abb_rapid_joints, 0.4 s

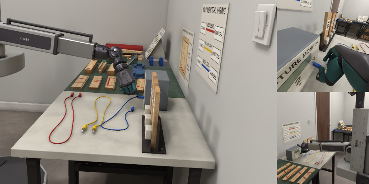R joints -6 83 155 -41 -57 108, 811 -10 59, 48 11 -87, 24 -97 1, 6, tips 17 30 104, 18 66 105, 7 36 85, -8 31 78, -18 32 70. Torso joints 604. Base. Camera 1018 -1349 467, -15 95 -28, 98 17 6
MoveAbsJ [-6.5,82.9,155.1,-41.1,-56.8,107.6], vmax, fine, tool0;
g_MoveTo 6.4;
Set_thumb [17.0,29.6,103.8];
Set_index [17.7,66.4,104.9];
Set_middle [6.5,35.6,84.8];
Set_ring [-8.4,31.1,78.2];
Set_little [-17.8,32.3,69.6];
Set_torso [603.7];
Set_base [0.0,0.0,0.0];

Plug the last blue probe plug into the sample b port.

MoveAbsJ [-0.6,82.9,124.7,-27.5,-42.3,83.8], vmax, fine, tool0;
g_MoveTo 6.3;
Set_thumb [17.2,28.9,104.0];
Set_index [17.5,66.4,105.0];
Set_middle [6.5,36.1,86.1];
Set_ring [-8.4,30.9,77.4];
Set_little [-17.5,32.3,69.8];
